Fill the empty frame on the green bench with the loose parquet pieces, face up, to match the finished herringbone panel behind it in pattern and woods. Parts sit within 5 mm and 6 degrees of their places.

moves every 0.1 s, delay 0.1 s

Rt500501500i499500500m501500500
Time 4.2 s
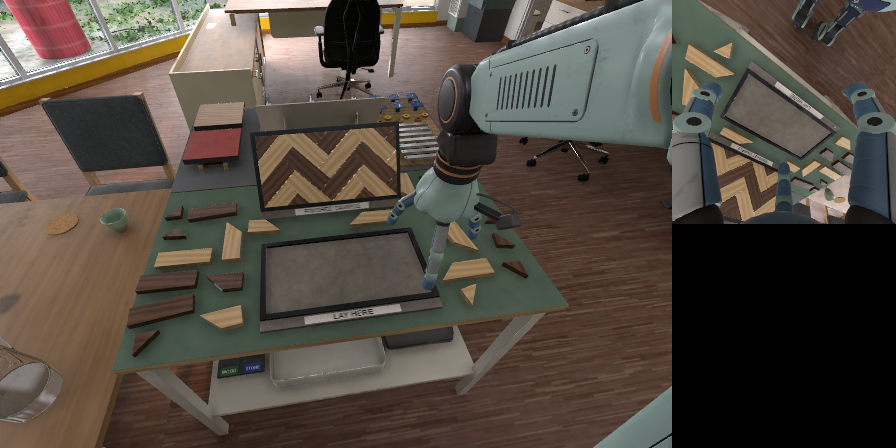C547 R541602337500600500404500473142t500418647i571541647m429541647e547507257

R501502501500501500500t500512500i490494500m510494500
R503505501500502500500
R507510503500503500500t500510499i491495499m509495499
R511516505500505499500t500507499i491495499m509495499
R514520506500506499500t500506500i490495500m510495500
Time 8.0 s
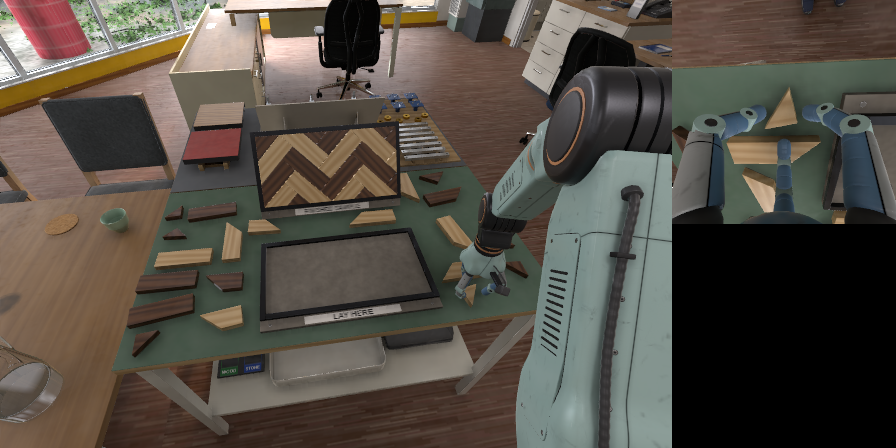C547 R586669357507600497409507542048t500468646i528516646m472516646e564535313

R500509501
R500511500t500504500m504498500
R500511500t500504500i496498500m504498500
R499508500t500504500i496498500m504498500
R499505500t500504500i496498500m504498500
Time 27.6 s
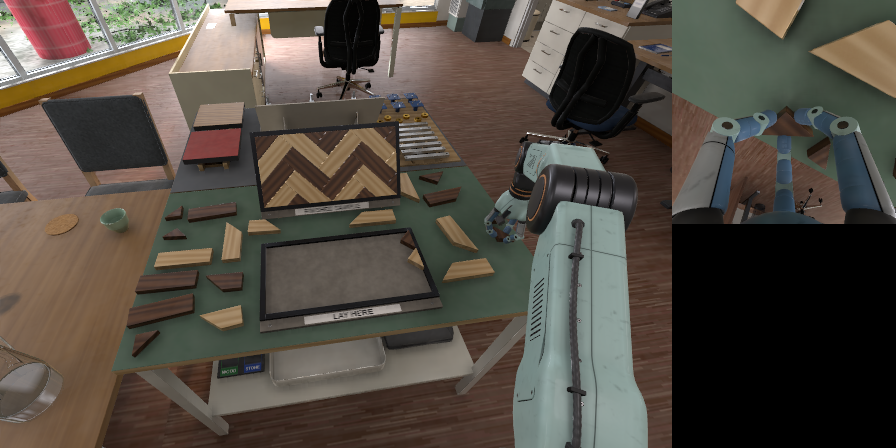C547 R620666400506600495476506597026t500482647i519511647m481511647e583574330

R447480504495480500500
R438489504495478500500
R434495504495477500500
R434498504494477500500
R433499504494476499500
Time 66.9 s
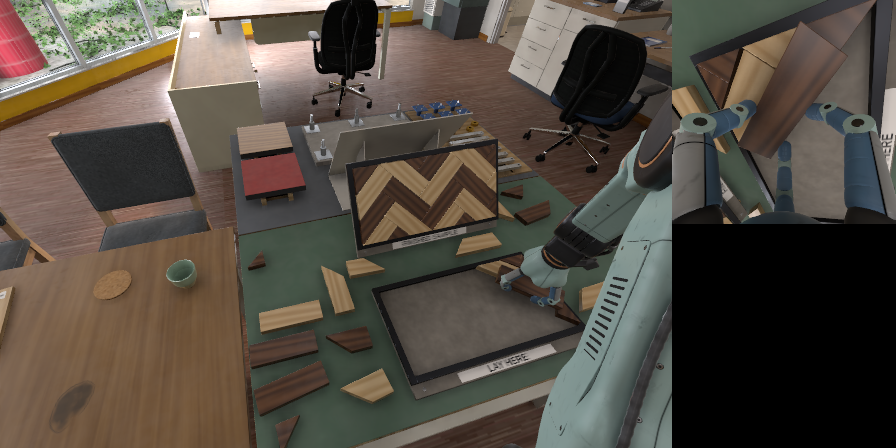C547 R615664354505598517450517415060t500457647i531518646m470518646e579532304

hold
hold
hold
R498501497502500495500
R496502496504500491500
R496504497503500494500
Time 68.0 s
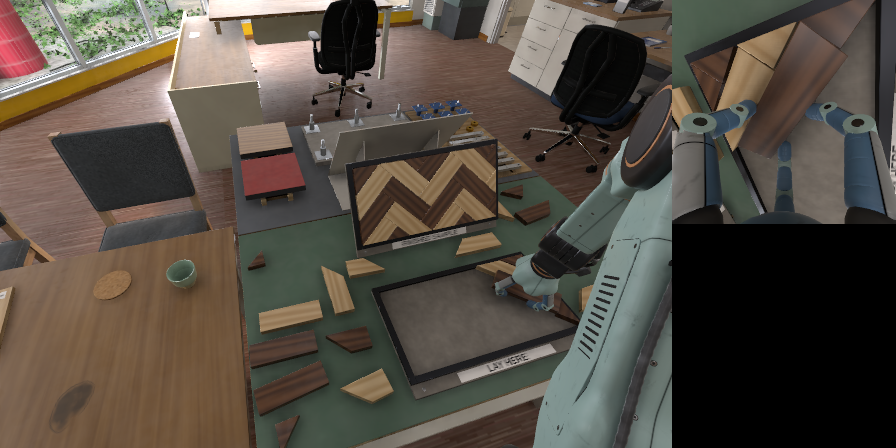C547 R614668353513597521452525416060t500457647i531518646m470518646e577533306

R501507500
R502504501
R503502501
R502501501
hold
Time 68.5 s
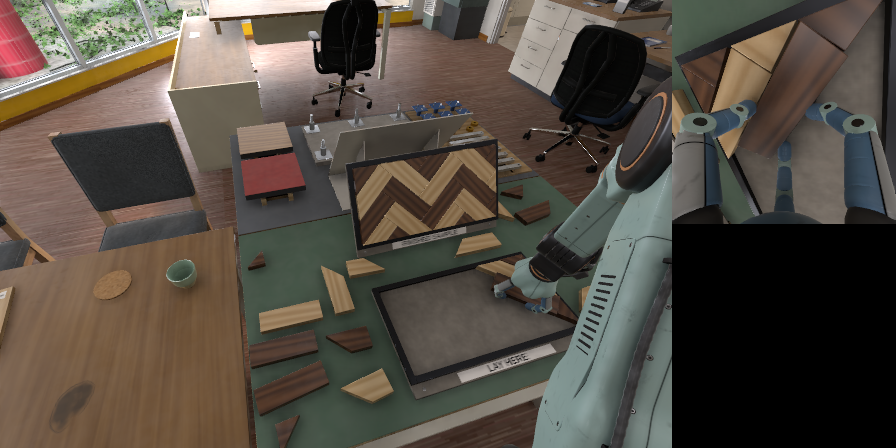C547 R615671354513597521452525416060t500457647i531518646m470518646e579535308

hold
R501500500t500504499i500498499m500497499
R502500501t500501500i500499500m500499500
R505500502t500499500i501501500m499501500
R507499502t500497500i503502500m497502500
R504496501t500495500i505502500m495502500
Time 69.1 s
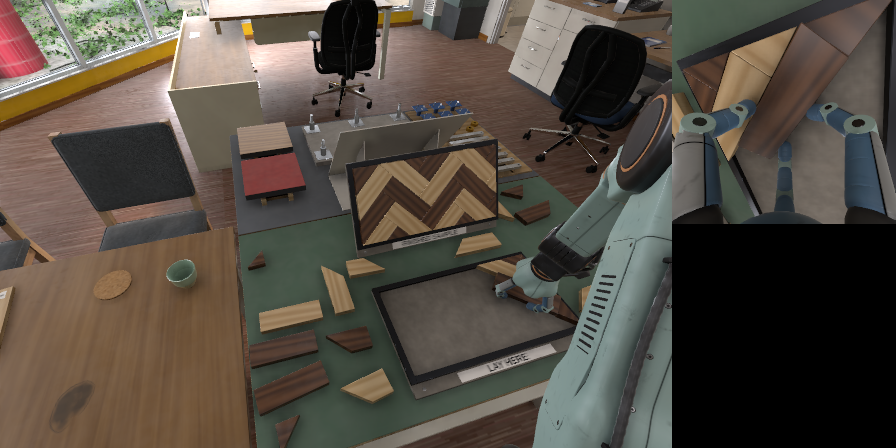C547 R616671354513597521452524416062t500456647i530520646m469520646e579536308

R499493500t500496500i511504500m490504500
R496489499t500499500i512503500m490503500
R497486499t500501500i507502500m493502500
R499486500i502500500m498500500
R500490500i499500500m501499500
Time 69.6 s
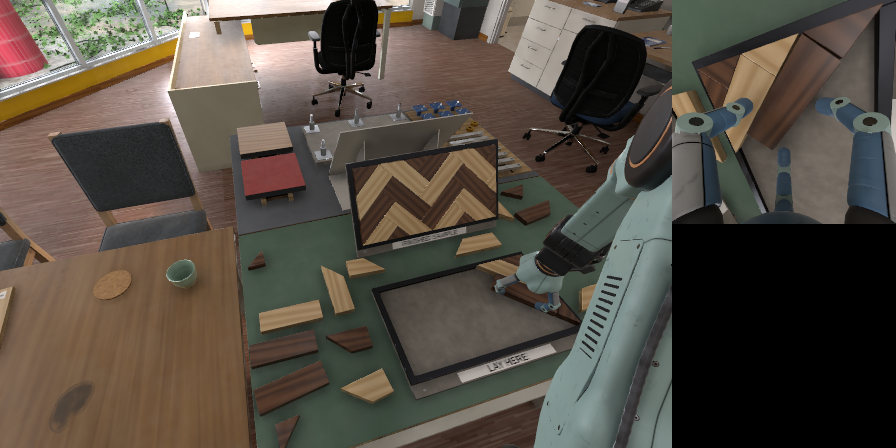C547 R616666354514597521452525416080t500452647i542524646m458524646e578533305

R500494500
hold
hold
hold
R504499501500493500500t500494499i504502500m495503500
R508497501500483500500
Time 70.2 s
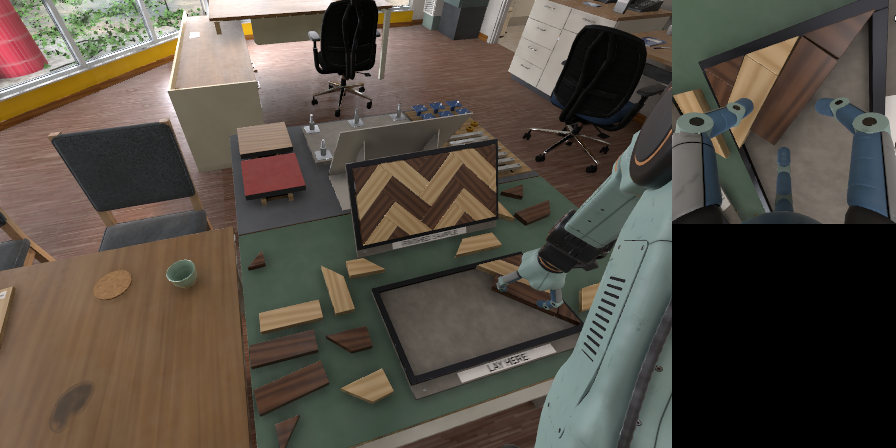C547 R616664354513597521452525416079t500453647i541524646m459523646e577531304

R515494501499470501500t500496500i504502500
R522492501498459501500
R525493503497453500500
R526495503497451499500
R526498503498451499500
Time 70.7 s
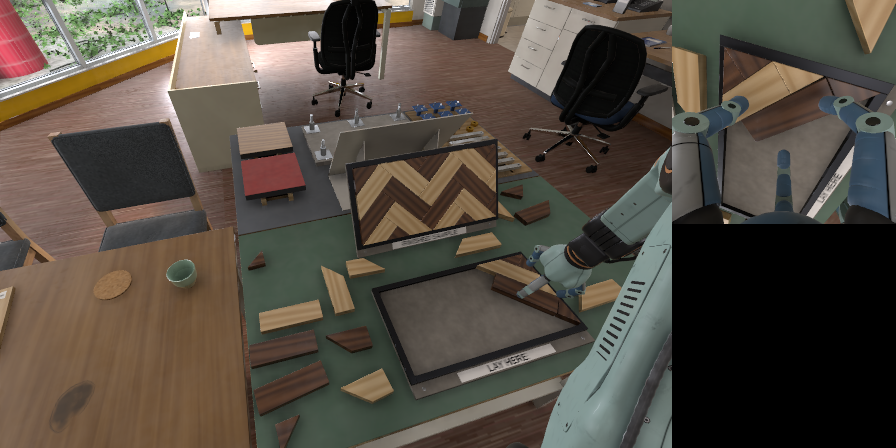C547 R623661355501597522499522403089t500447647i545526646m454526646e585533302

R526500503498451499500
R526501504498451498500
R526501504499451498500
R526501503499451498500
R526501503499451497500
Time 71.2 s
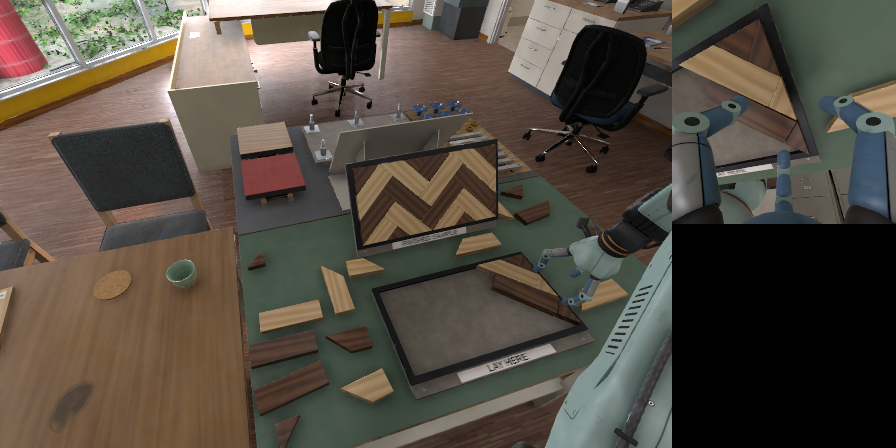C547 R638660356486599510585517450089t500447647i546526646m454526646e596544306

R525501504500450497500
R525501504501450497500
R525501503501451497500
R525501503501452497500
R525501504502451498500
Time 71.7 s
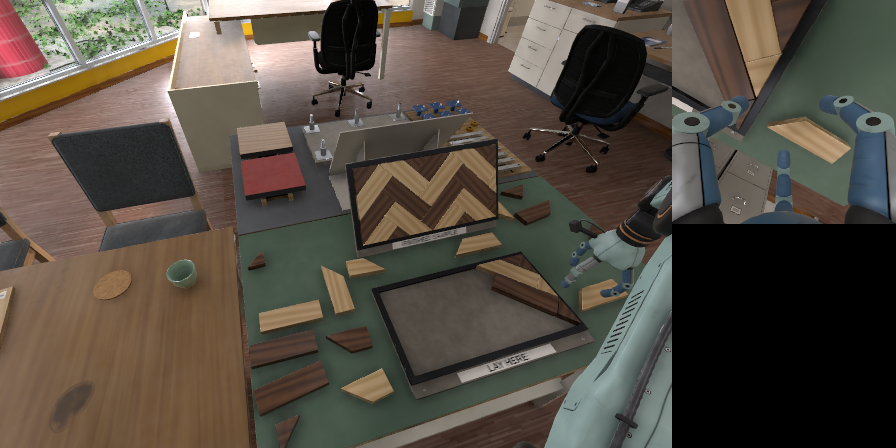C547 R652661358488599497591512539089t500447647i546526646m454526646e603555309

R524501503503450498500
R525504503503450498500
R525507503503451499500
R523513502503454499500
R519516502502459499500
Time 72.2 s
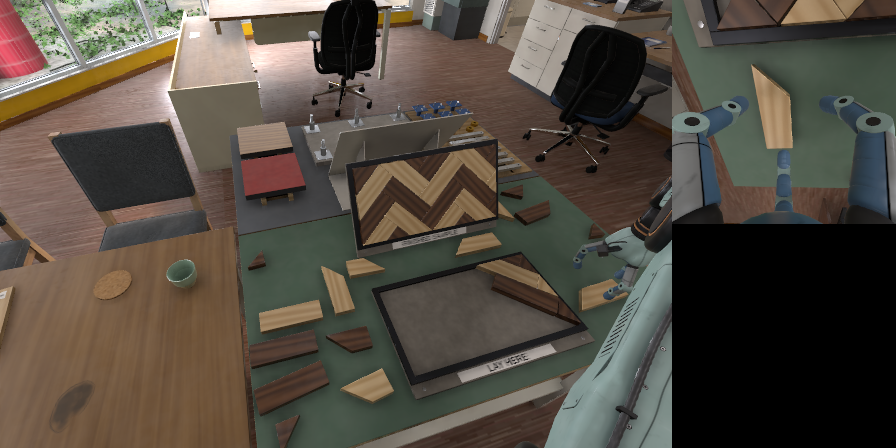C547 R666662359496600495522506597089t500447647i546526646m454526646e609565311

R514513502502469500500
R508508501501481500500
R504503500501491500500
hold
hold
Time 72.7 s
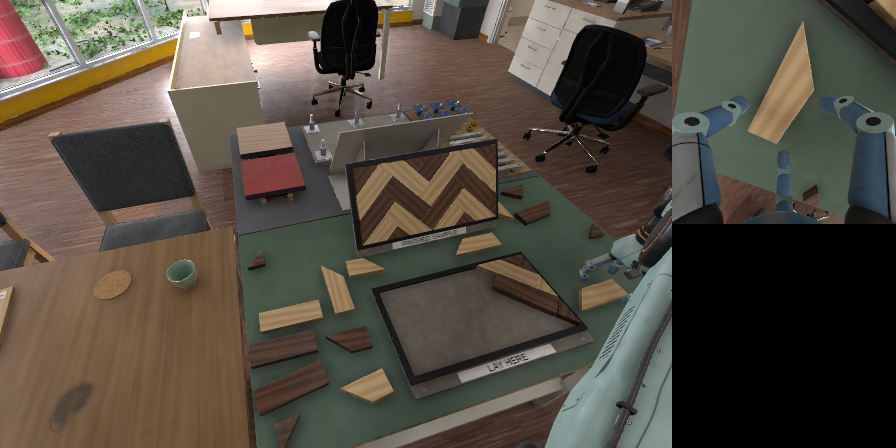C547 R673668360498600496473504596089t500447647i546526646m454526646e613573311

hold
hold
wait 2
R500505500t500505500i495497500m505498500
R500510500
R500513500t500505500m504498500
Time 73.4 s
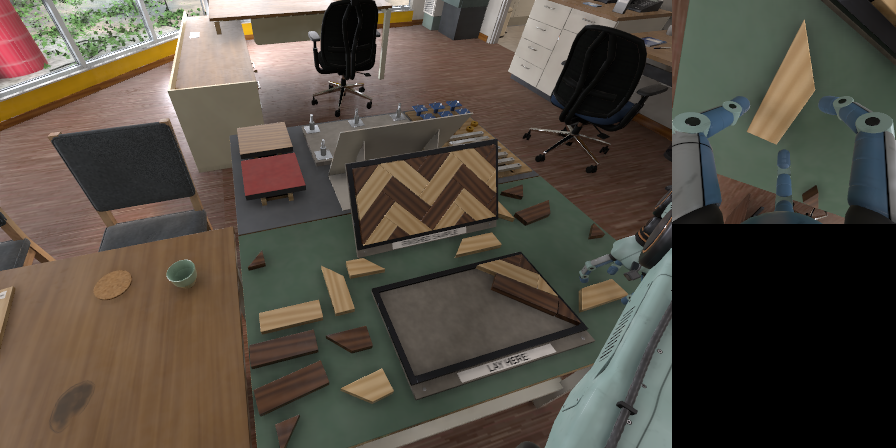C547 R673669360498600496472503596085t500450647i544525646m456525646e613573311

R500512500t500505500i495498500m504497500
R499508500t500505500i496498500m504497500
R499505500t500505500i496498500m504497500
Rt500505500i496497500m504498500
Rt500505500i496497500m504498500
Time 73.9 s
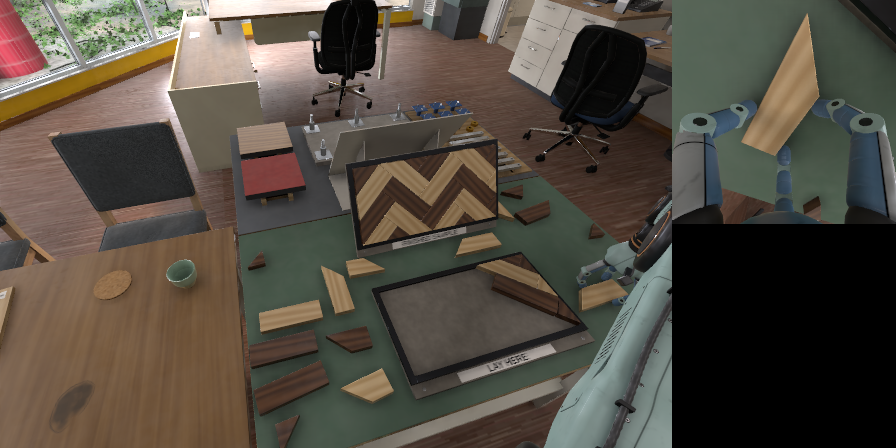C547 R673674360498600496472503596071t500457647i538522646m462522646e613576311

Rt500500499i496498500m504498500
Ri501500500m504497500
Ri501500500m504497500
Rm504497500
Rt500500501m504497500
Rt500502500i497498499m502498499
Rt500505500i495497499m504497499
Rt500505499m503497499
Rt500506499i496497500m503497499
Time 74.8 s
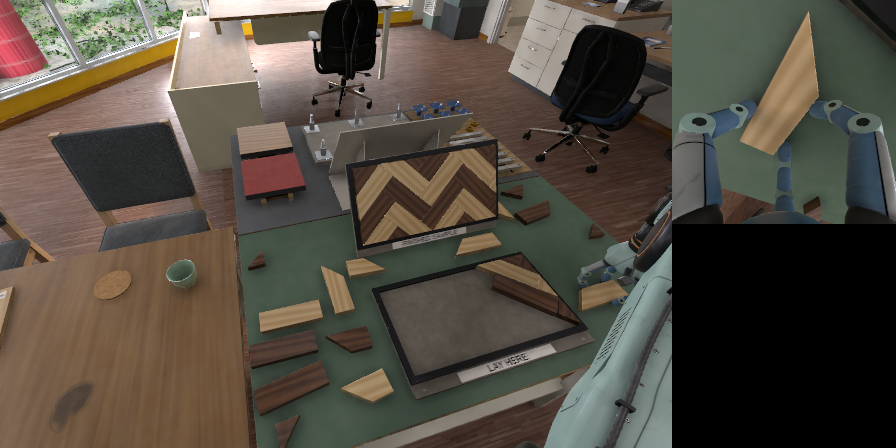C547 R673674360498600496472503596064t500457647i534520646m468519646e613576311

hold
Rt500504499i498497500m503496499
Ri499497500
R500499500
R500492500
R500484500500501499500m501496500
R497477499500507499500
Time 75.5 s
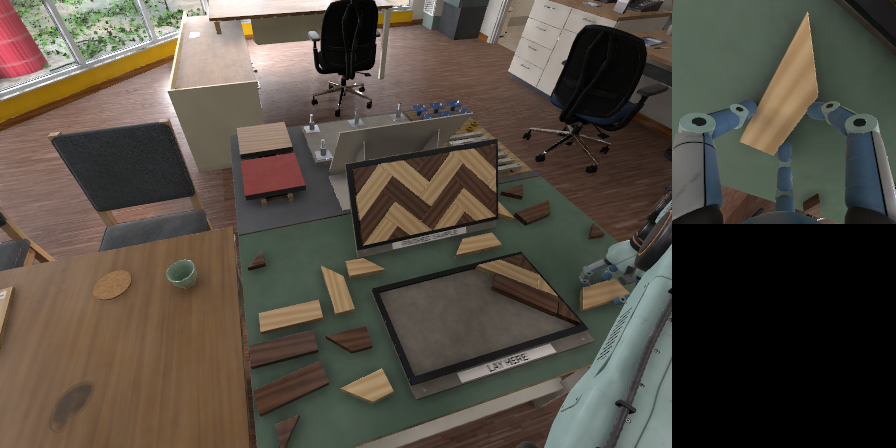C547 R673672360498600496472503596062t500457646i533519646m470519646e613575311

R493475497500516500500
R487477495499530500500
R481483493499541500500i500496499
R477489492499547500500
R475493491498549500500
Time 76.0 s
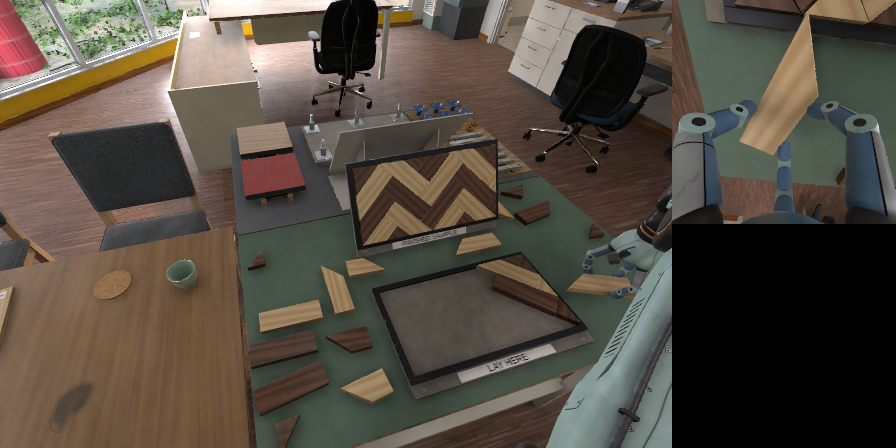C547 R667662358498600497515503599062t500457646i533519646m469518647e609562309

R475496490498549501500
R476498490499549501500
R476499491499549501500i497499500m503498499
R476499491498549502500
R475499490499550502500
